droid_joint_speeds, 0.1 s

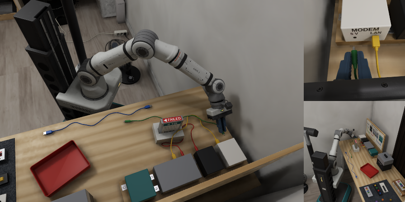R joints -1 41 78 -55 43 -92, 797 -115 66, 46 -56 -69, -78 -63 -2, 10. Torso joints 274. Base. Camera 499 -635 940, -7 55 -84, 96 26 9

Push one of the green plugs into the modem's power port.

[0.01, 0.04, -0.08, 0.12, 0.05, -0.05, 1.00, 0.000, 0.000, 0.000, 0.00]
